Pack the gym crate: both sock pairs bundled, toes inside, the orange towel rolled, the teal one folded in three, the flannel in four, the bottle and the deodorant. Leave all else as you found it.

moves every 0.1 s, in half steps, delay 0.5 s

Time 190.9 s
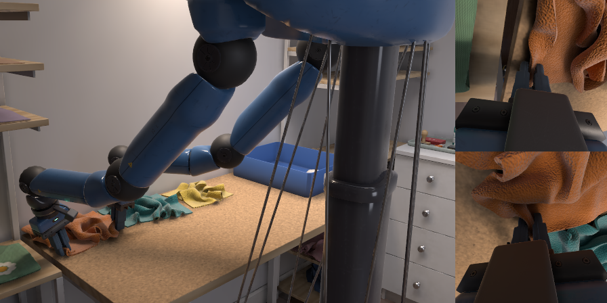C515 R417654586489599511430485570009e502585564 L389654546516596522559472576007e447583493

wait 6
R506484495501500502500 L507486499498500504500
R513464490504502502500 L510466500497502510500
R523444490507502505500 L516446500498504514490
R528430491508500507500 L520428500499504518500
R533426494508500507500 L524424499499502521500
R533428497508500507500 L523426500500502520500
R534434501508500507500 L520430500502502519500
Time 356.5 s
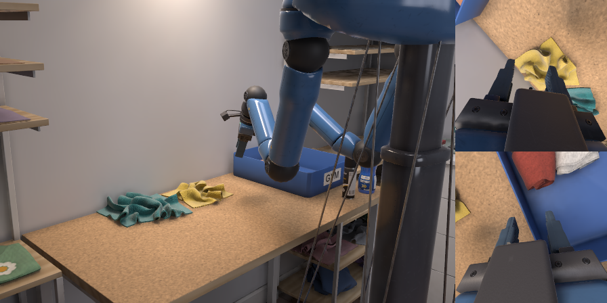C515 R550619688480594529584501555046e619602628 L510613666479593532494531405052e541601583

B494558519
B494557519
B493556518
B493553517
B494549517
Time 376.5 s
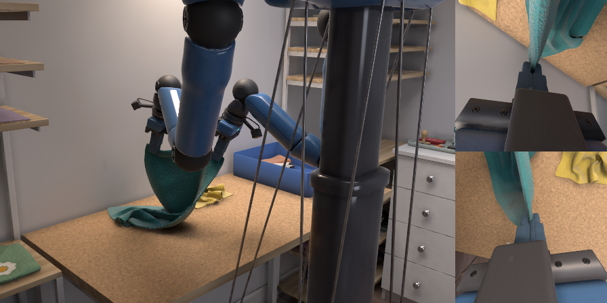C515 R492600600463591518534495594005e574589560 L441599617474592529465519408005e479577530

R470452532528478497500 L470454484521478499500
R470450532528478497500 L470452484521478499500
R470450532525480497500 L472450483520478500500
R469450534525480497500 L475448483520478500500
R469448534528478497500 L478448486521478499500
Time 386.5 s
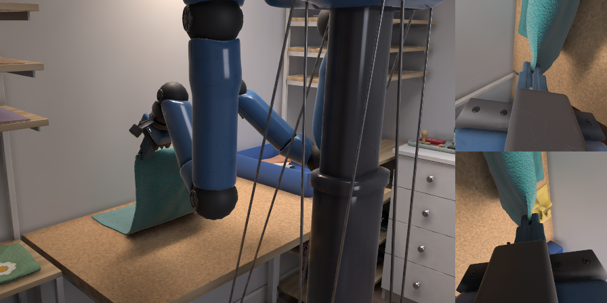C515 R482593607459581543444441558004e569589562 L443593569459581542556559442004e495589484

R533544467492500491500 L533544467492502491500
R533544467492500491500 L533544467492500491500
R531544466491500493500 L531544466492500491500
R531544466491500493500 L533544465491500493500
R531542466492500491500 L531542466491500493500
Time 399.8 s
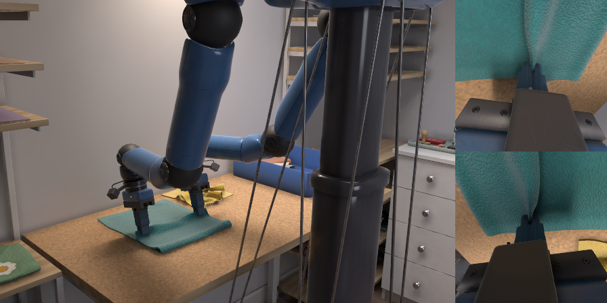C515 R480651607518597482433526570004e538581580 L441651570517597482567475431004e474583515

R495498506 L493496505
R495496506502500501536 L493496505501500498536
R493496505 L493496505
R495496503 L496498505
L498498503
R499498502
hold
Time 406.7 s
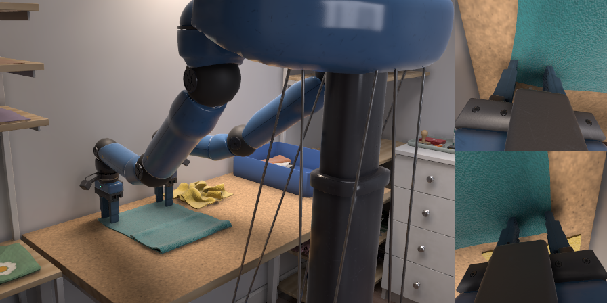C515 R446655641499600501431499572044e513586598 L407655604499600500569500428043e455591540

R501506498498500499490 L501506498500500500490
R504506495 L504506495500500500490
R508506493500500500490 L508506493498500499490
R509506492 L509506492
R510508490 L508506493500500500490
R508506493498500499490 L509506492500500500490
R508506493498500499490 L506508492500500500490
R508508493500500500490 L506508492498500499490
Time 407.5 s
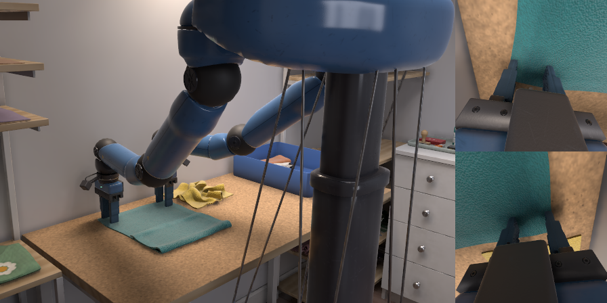C515 R446655641500600500431500573044e513585598 L407655604499600500569501428043e455591539

R509508492500500500490 L505508494500500500493
R506508492498500499492 L506508492500500500493
R505508494498498499493 L505506494
L504506495
hold
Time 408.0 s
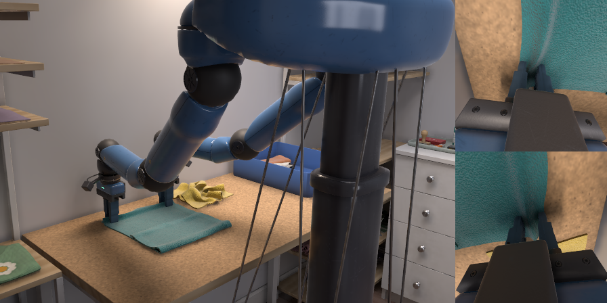C515 R448655639500600500431500573024e515589597 L409655602499600500569501428015e456594537

hold
L502506497498500499490
hold
L501506498
hold
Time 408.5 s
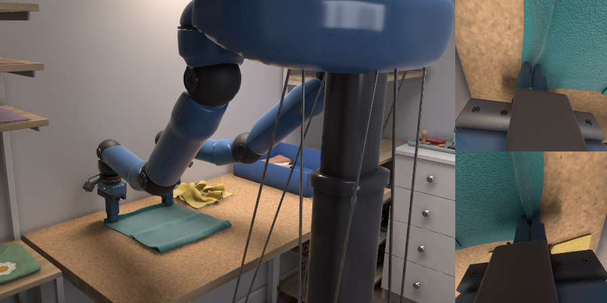C515 R449655638499600500431499572006e517591595 L410655601499600501569501428005e458595536

hold
R504494495500500500500 L502494497500500500500
R507480495502502501500 L505480494502500501500
R509466492505502504500 L508464493505500504500
R511454489506500505500 L510452490506502505500
R514450485508500506490 L513448487507502508500
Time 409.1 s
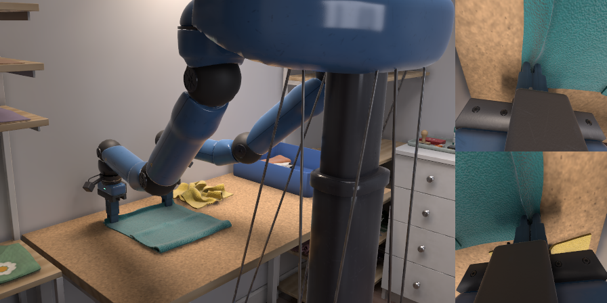C515 R449655638499600500431499572006e517591595 L410655600499600500569501428004e458595536

R515450484508500509500 L515450484507500508500
R518454484508500509500 L519454482508500509500
R520458480508500506500 L520458480508500509500
R523462477509500507500 L523464477509500507500
R524468476508500509500 L524468476509500507500
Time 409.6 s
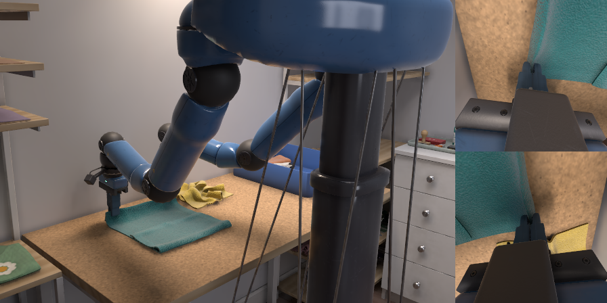C515 R451647636496600504431495572006e520595592 L412646598496600504569506428004e460599533

R528472474508500509500 L528472474508500509500
R531474471509500507500 L529474472508500509500
R533476467509500507500 L532476469508500509500
R533478467508500509500 L534478466509500507500
R534482466508500509500 L534482466508500506500
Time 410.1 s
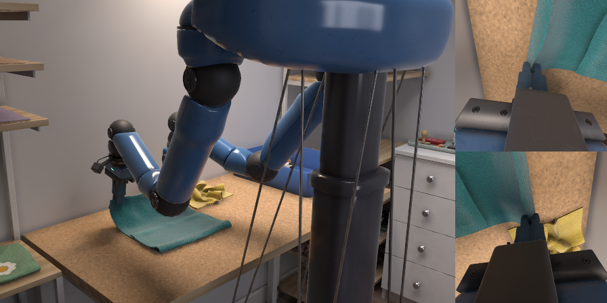C515 R457635630488599512432483571005e528603586 L418635593488599512568517429004e466605526

R536488464508500506500 L534486466507500508500
R534494466508500506500 L534492466508500509500
R533500467508500506500 L534500466507500508500
R534506466507500508500 L534508466506500505500
R536512467505500507500 L534512466506500505500
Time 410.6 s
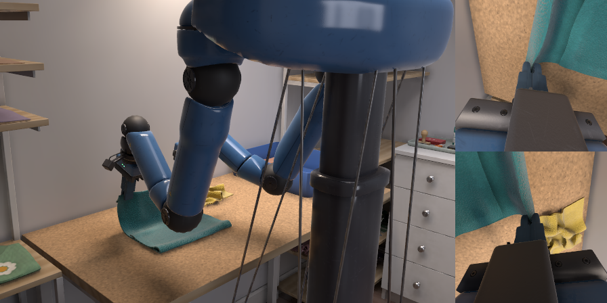C515 R465628622480596520434472570005e538610579 L426628585481596520567528431004e474611516

R536518467506500505500 L534518466506500505500
R534522466506500505500 L534522466505500507500
R533524467506500505500 L533524467505500507500
R531526471506500505500 L531526471506500505500
R527530473503500505500 L528530474506500505500
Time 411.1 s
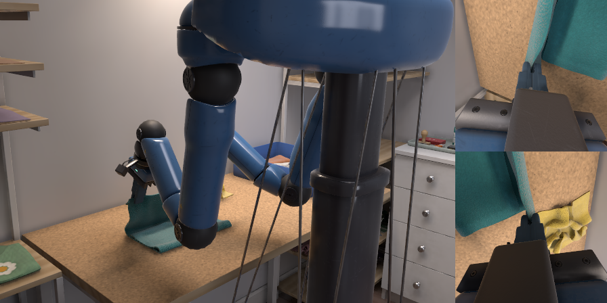C515 R475628613474593526436463567005e550615570 L436628575475593526565536433004e483616503

R525534474502500504500 L527534475
R526538477503500502500 L523538477503500502500
R523542477503500502500 L522542479503500502500
R522544479503500502500 L522544479503500502500
R520542480 L520542480
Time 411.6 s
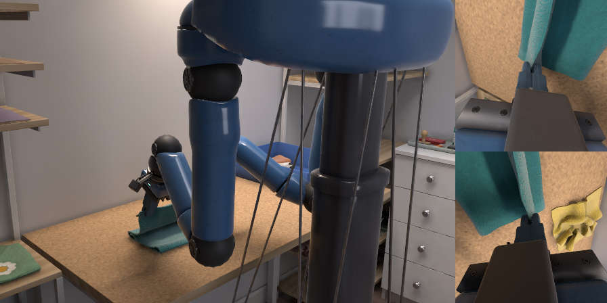C515 R484634604470590531438457565005e567618563 L445634566470590531563543435004e493618487

R515534484500500503500 L516534482502502501500
R509524489 L510524487
R504512495 L505512494
R501504498 L501504498
hold
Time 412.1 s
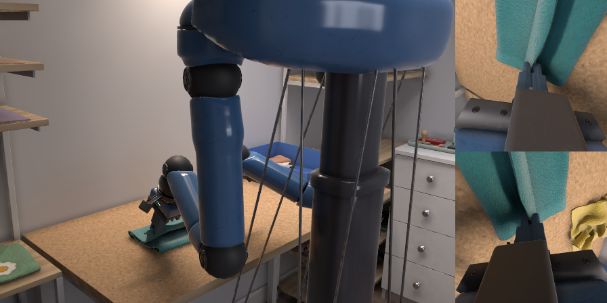C515 R490646598469589533439454564005e581618558 L451645560468589533562546436004e500617472

hold
hold
hold
R503498500503500500510 L501498498502498501510
R504496498503500500516 L502496497503498502516
R502496497503500502500 L504496498502500504500
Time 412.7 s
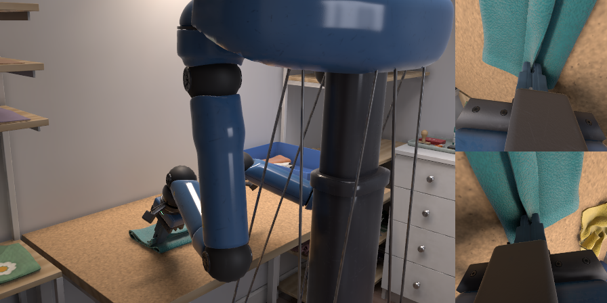C515 R492650595468588533439453564005e586617557 L453650558468589534561546436004e502615466

R502496497503500502525 L504496498502500504526
R504496495503498502500 L505496497503500502500
R504496495 L504496495
R504498498502500501500 L502498497502500501500
hold
hold
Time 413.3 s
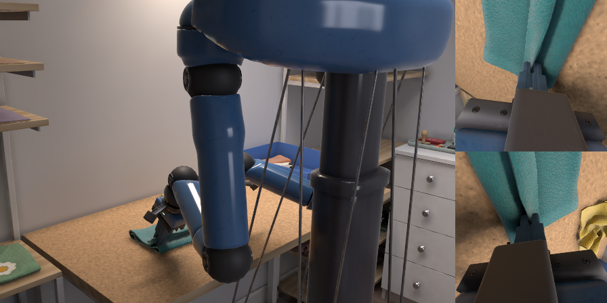C515 R492649595467587535440452563008e587617557 L454649558466588534561548437012e502615465

hold
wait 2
R504498495498500499500 L504498495498500499500
R509498489495500496504 L509498489497500498503
R515496484494500495500 L516498482494500495500
R519494479492500494507 L522496479493500492507
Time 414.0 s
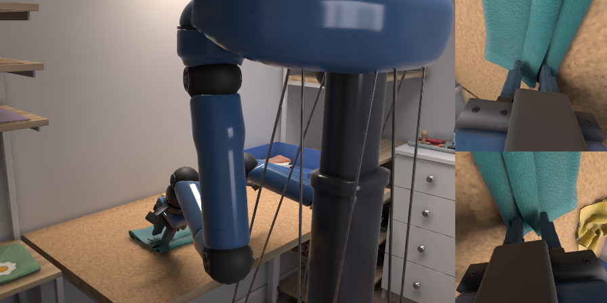C515 R493649594466587536440450562030e590616557 L454649557465587536560550438030e502614463

R523492474489500491500 L524492476490500490500
R524490476489500489505 L524490476489500489508
R520488480487500487500 L520486480487500487500
R514484485485500486504 L514484485485500486505
R505478491489500489500 L508480493489500489500
R500476497492500491500 L503476500492500491500
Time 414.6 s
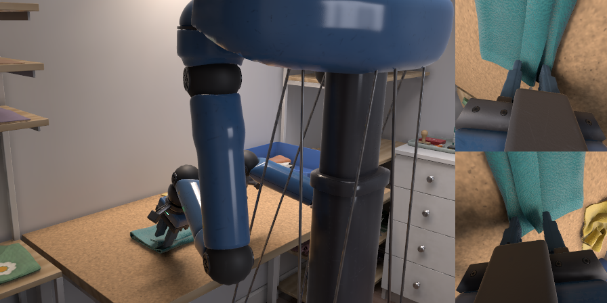C515 R496648591469589533438455564037e590616557 L457648554468589533562545436033e502614461

R497478500495500493500 L499476504494500495500
R497482500495500496500 L498482503495500496500
R497488500 L499490502
R499496502498500499503 L500496500498500499503
hold
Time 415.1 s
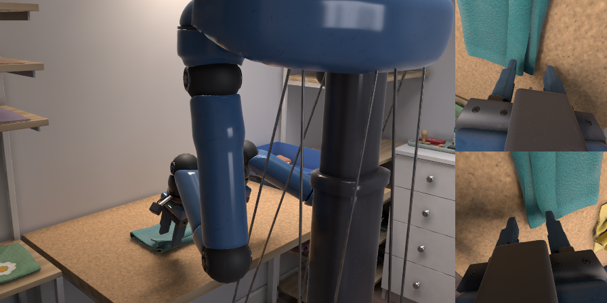C515 R501644586479595522434469569046e586617558 L462644549479595522566531432046e501615466

hold
hold
hold
hold
hold
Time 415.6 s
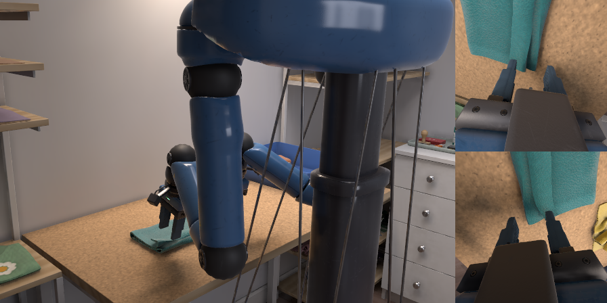C515 R500640586482597518433474570046e581618559 L462640549482597519567526431046e499616471

L500502500
Re506492499 Le501492496
R500502500e508484499 Le503484492
Re512478497 Le505476491
Re512472497 Le504470488
Re515466497 Le505464487
Re515462497 Le505460487
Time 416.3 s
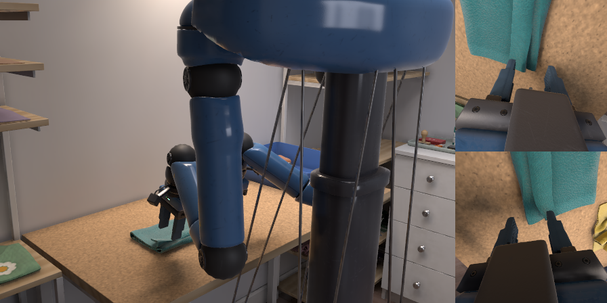C515 R500640587482597518433475570049e581618559 L462640550482597518567526430049e499616471

Re515460497 Le505458487
Re514458498 Le504456488
Re512458497 Le504456488
Re511460499 Le505458491
Re508464499 Le503462492
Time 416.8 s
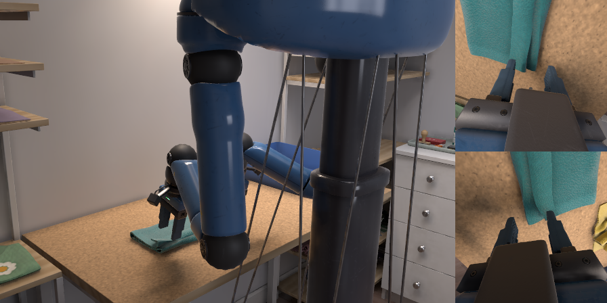C515 R500640587482597518433475570049e583611558 L462640550482597518567526431049e500610469

R500498500e507468498 Le502468494
Re506474499 Le501474496
Re504480501 L500498500e501480498
R500498500 Le501486498
hold
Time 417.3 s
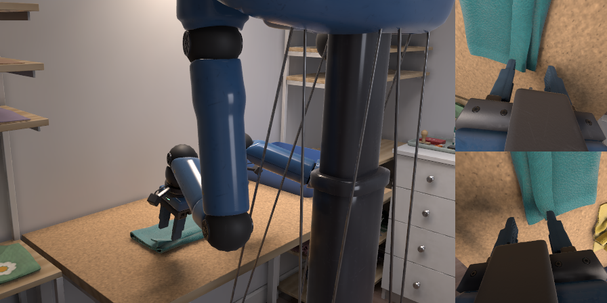C515 R500640587482597518433475570049e586600557 L462640550482597518567526430049e502598466

hold
hold
hold
R492500504497500495500 L495500509495500496500
R483500509492500491504 L492500519490500490504
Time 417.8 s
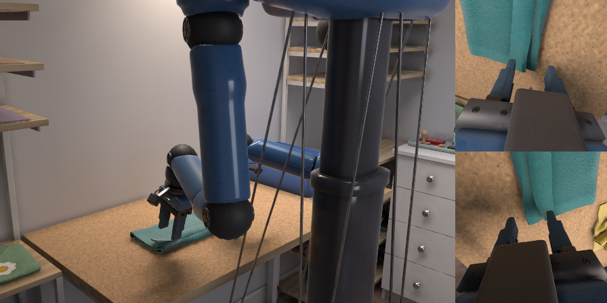C515 R500640587482597518433475570049e588593557 L462640550482597518567526431049e502591465

R472500513485500486500 L488502529485500483500
R468504515479500481507 L486504535479500481507
R467504513478500480500 L489504534478500480500
R471504511479500478510 L492502529479500478503
R476506504479500478500 L497504526479500478500
R478510498480500480500 L503510522480500480500
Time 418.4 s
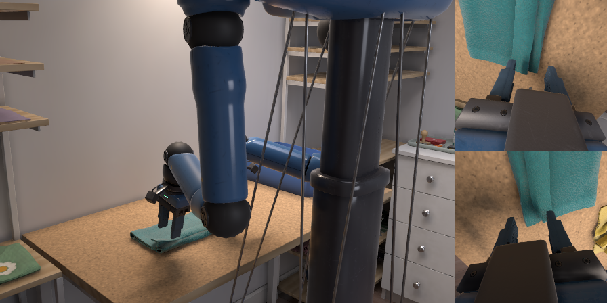C515 R498640588487598514432481571049e583594558 L461641552487598514568519429049e500592470

R482522496481500482500 L505524516481500482500
R488534496482500484500 L504534511482500484500
R495532496489500489500 L503532505489500489500
R501522496 L503522500
R502512497 L502512497
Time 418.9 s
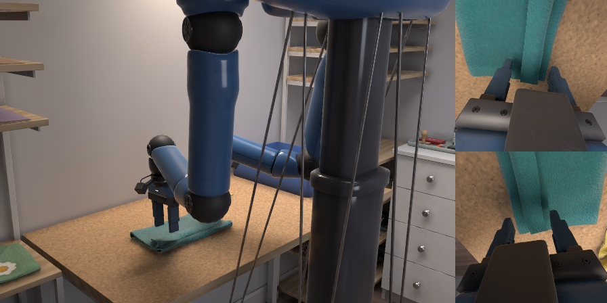C515 R490642590506600494431509572059e562594565 L459642561507600493569491428059e491594492

hold
L501500498500500500500
hold
hold
hold
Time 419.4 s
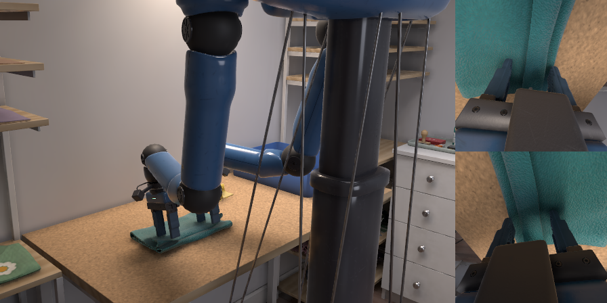C515 R488650589517597483433524570059e552592569 L460650563517597483567476430059e486593501

hold
hold
hold
R502498497 L504498498
R507496491 L509496492
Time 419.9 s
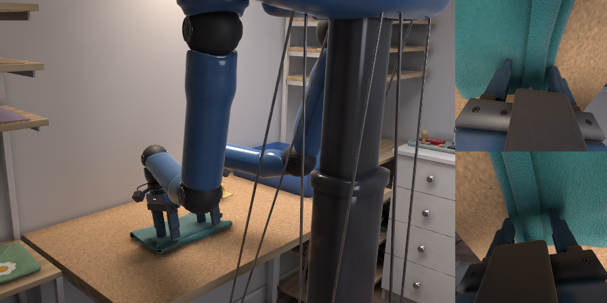C515 R488650589517597483433524570059e552592569 L460650562517597483567476430059e486593501

R514494485 L515494484502500501500
R519490482500500503500 L518490481502500504500
R520486480503500505500 L518486481503500505500
R519486482506500505500 L519486482506500505500
R516486482506500505500 L519486482506500505500
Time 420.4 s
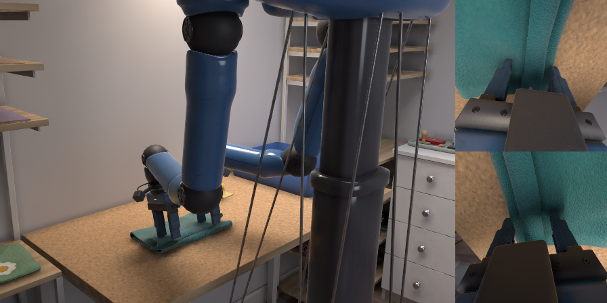C515 R488649589516597483433523570059e552592569 L460649562517597483567476430059e486593501

R518490481505500507497 L518488481506500505497
R518496481507500508500 L518494481507500508500
R518498481508500509495 L518500481508500509495
R519500482510500510500 L518502481510500510500
R520502480510500510500 L519502482511500509500
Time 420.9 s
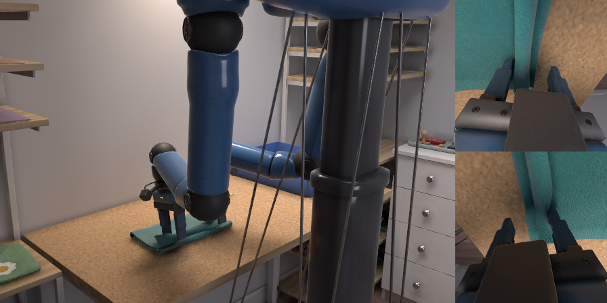C515 R493646584513598487432519571059e559593565 L465646557513598487568482429059e490594493

R520504478511500509500 L522504479511500509500
R520506478511500509497 L521504476510500510496
R518504481510500510500 L518504481510500510500
R513500487510500510500 L513502487510500510500
R505488497508500509500 L504488495510500510500
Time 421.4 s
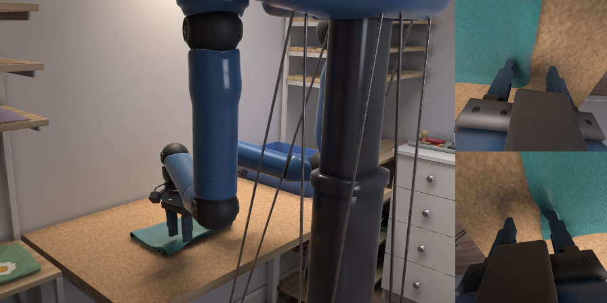C515 R498646579505600494431507572054e570594561 L470646552505600495569493428054e495594482

R496474505508500509500 L496472505511500509500
R491472508508500509500 L493472509509500507500
R490480510509500507500 L491480511507500508500
R486490515508500506500 L488490516507500508500
R482496516505500507500 L482496519506500505500
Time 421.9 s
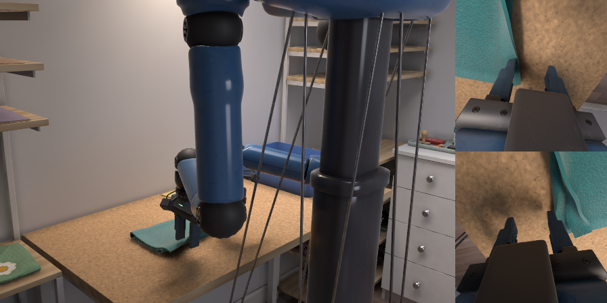C515 R502646574496600504431494572051e583594559 L474646547495600504569506428050e498592469

R477498520505500507500 L480498522506500505500
R473498522506500505500 L479498527506500505500
R474498520505500504500 L482500526503500505500
R482500516503500502500 L485500519502500504500
R491500508 L491498511
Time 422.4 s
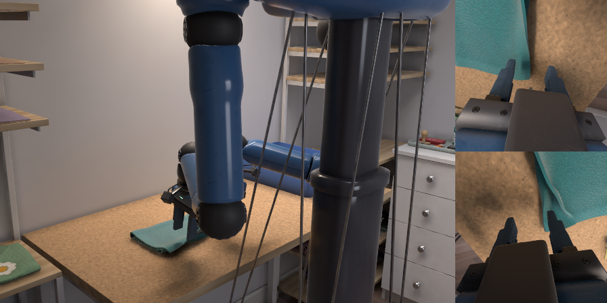C515 R499641577488599512432483571051e585593559 L472641550488599512568517429050e498592466

L498498503
hold
hold
hold
hold
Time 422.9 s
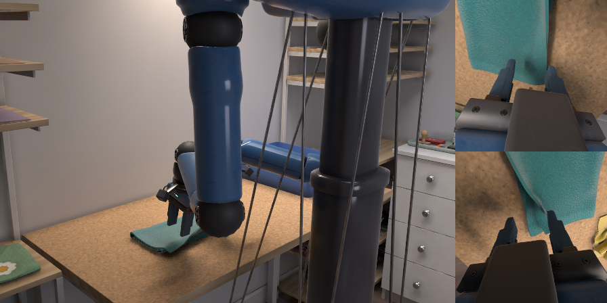C515 R494641582485598516432478570051e581594559 L467641556484598516568522430050e498593470

R497498508498500499495
R492496517497500498487
R487494526494500495500
R487494530493500492479
R486496535493500492500
R486498535493500492492
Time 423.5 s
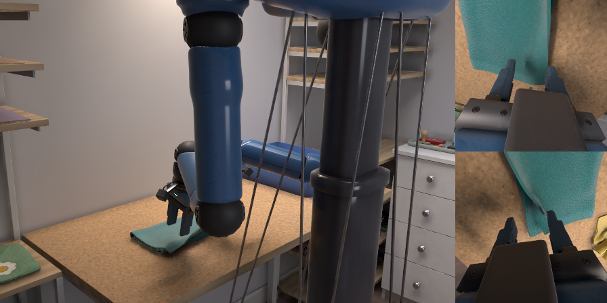C515 R493641582485598516432478570051e581594559 L467641556484597516568522430050e498593471

R489498534492500491500
R489498534492500491492
R487502536493502492500
R489508537492500494495
R490514535492500494500
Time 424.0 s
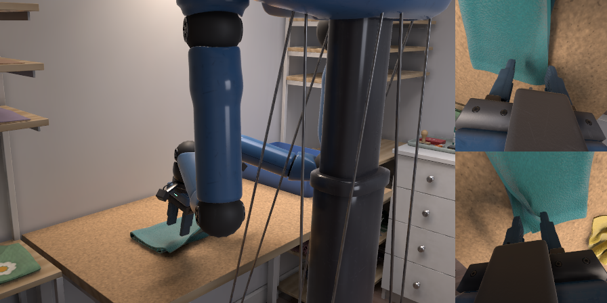C515 R490640589489599510431485571030e572594561 L467641556484597516568522430050e498593471

R490518533493500492500
R493522522493500492500
R497526510495500493500
R500532503
R500536500498500499503
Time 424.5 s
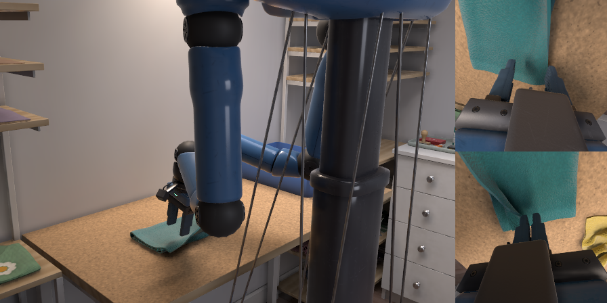C515 R487640599497600503431496572007e561594565 L467641556484597516568522430050e498593471

R501532498498500499503
R500524500500500500503
R500512500500500500503
R500504500500500500495
R500502500500500500495
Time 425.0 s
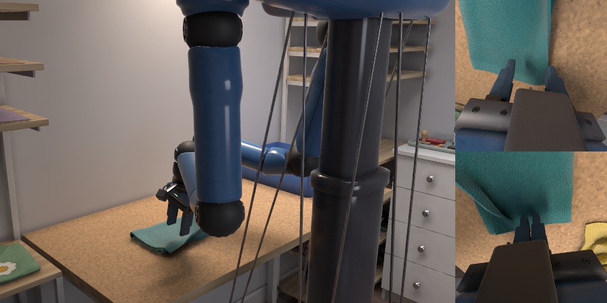C515 R485647604503600497431504572007e555592569 L467641557484597516568522430050e498593471

R500502500500500500495
hold
hold
R502500501500500500507
hold
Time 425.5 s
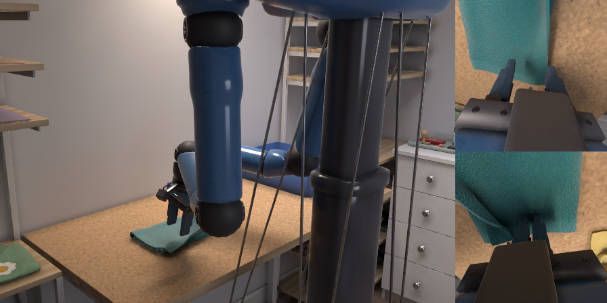C515 R485653604504600496431505572010e554592570 L467641556484597516568522430050e498593471

R501502498500500500497
hold
hold
R500500500500500500509
R504500498498500499510
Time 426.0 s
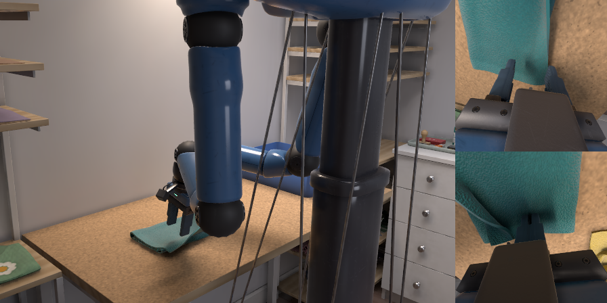C515 R485653604503600496431505572004e554592570 L467641556484597516568522430050e498593471

R507502495498500499512
R508502493498500499521
R508500493498500499500
R509502492498500499516
R509502492
R506502492502500501514
R507502491
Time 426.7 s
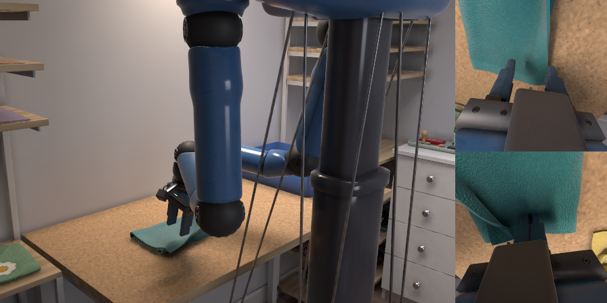C515 R486653603504600496431506572013e555592569 L467641556484597516568522430050e498593471

R506502492502500501509
R508502493
R508502493500500500509
R509502492
R506502492500500500509
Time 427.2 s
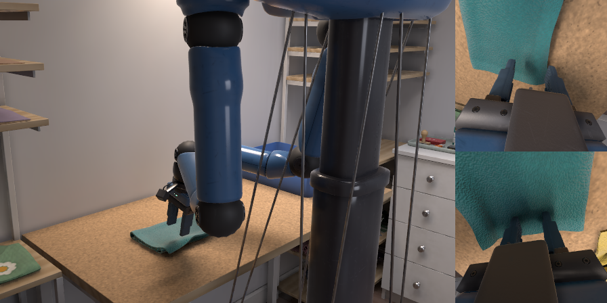C515 R488653601504600496431506572038e557593568 L467641556484597516568522430050e498593471

R507502491
R506502492500500500509
R509502492
R509502492500500500510
R510502490
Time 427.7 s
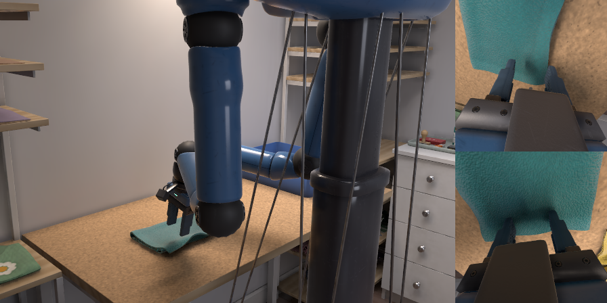C515 R490652600503600497431505572056e560593567 L467641556484597516568522430050e498593471

R507500491498500499510
R507502491
R505502494
R505502497498500499497
hold
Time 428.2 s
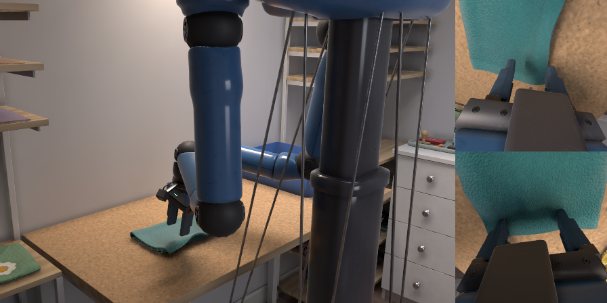C515 R492653597503600497431505572083e562594565 L467641556484597516568522430050e498593471

R501502498498500499509
hold
hold
R501502498500500500500
hold
